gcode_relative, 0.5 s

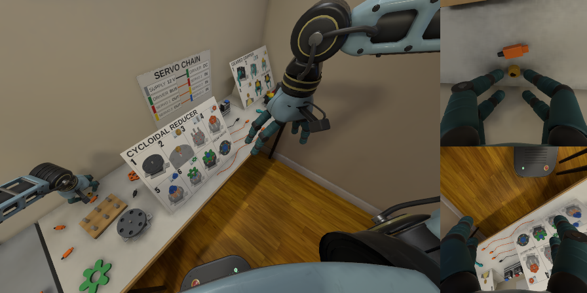R 344 -224 350, 0 0 -100, 0 100 0, 112, tips 19 -66 131, 19 66 131, -19 66 131, -19 -66 131. L 543 448 23, 29 23 -93, -61 79 0, 27, tips 18 21 131, 19 -22 131, -19 -21 131, -19 22 131. Base. Camera 128 -20 629, 63 -17 -76, -26 -96 0

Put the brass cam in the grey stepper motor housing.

T2 G91 G1 X-0.2 Y-0.4 Z0.1 A0.0 B0.0 C0.0 S13.8
T2 M100 (thumb) 0.0 -6.6 0.0
T2 M100 (index) 0.0 7.1 0.1
T2 M100 (middle) 0.0 8.5 0.1
T2 M100 (ring) 0.0 -7.6 0.0
